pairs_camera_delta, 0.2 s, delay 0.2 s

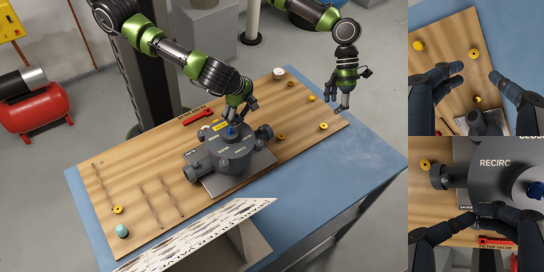R 118 -58 986, 13 61 78, -80 54 -28, 0, tips 0 -9 129, 12 5 130, -12 10 131. L 428 -105 1012, 5 61 79, 12 78 -61, 36, tips 0 27 146, 12 -26 146, -12 -25 146. Base. Camera 903, -5 -61 -79

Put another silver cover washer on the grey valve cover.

R: position x=-5 y=-5 z=+5 rotation rx=+0.1 ry=+0.0 rz=-0.2 thumb thumb_x=+0 thumb_y=+2 thumb_z=-1 index index_x=+0 index_y=+0 index_z=+0 middle middle_x=+0 middle_y=-2 middle_z=-1 | L: position x=+0 y=+0 z=+0 grip=+1 thumb thumb_x=+0 thumb_y=+0 thumb_z=+0 index index_x=+0 index_y=+0 index_z=+0 middle middle_x=+0 middle_y=+0 middle_z=+0 | base forward=+0 left=+0 turn_left=+0.0
